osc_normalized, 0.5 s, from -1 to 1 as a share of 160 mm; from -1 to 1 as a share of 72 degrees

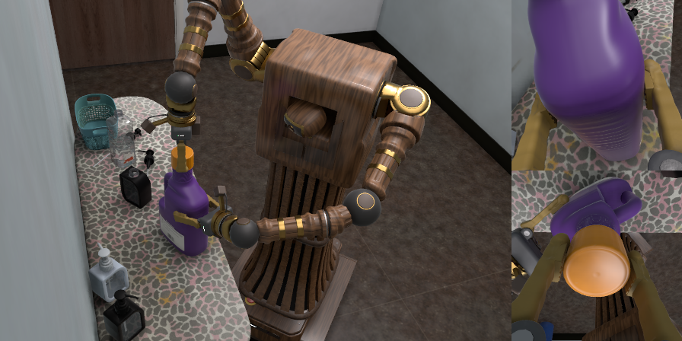R 436 -232 1009, 0 0 -100, -86 -50 0, 56. L 452 -189 860, -33 -88 -34, -94 35 0, 85. Camera 1284 305 1858, -70 -27 -66, -43 90 8

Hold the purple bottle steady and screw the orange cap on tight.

[0.002, 0.000, -0.035, 0.000, 0.000, 0.000, 0.08, 0.000, 0.000, 0.000, 0.005, 0.002, 0.000, -0.62]
